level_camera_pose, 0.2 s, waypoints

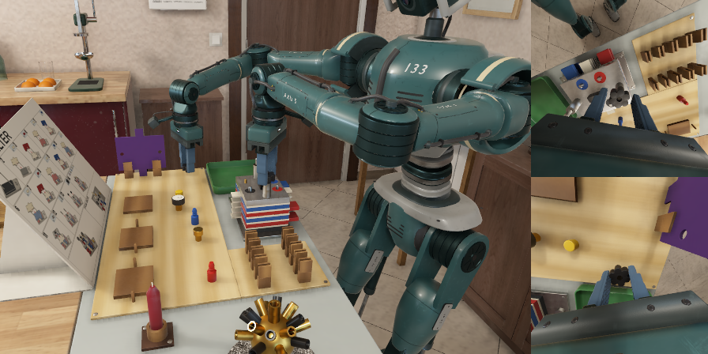R -208 472 1106, -1 100 -1, -55 0 83, 31. L 13 382 855, 0 100 1, -36 1 -93, 43. Base. Camera 522, 1 41 91, 100 -2 0
R448618527499600499445500583031 L503596464500600501464501407043 B500500500

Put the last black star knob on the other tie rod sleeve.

R457612520500600499434501575000 L503591463
